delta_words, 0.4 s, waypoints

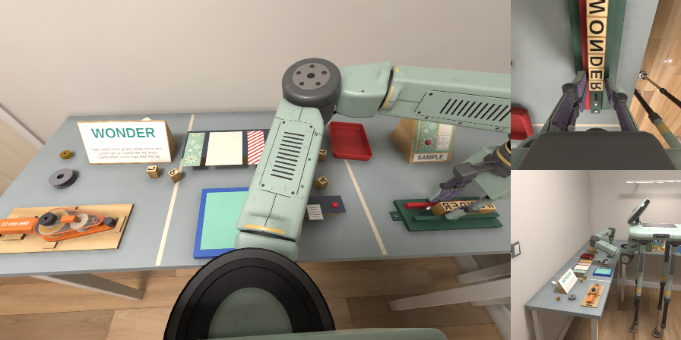R 439 409 220, 0 100 0, 5 0 -100, 32. Base. Head -3 52. Camera 460, 0 79 62, 100 0 0

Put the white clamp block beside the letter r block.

R left 56 up 47 away 22 ccw 12 open 7 E499499
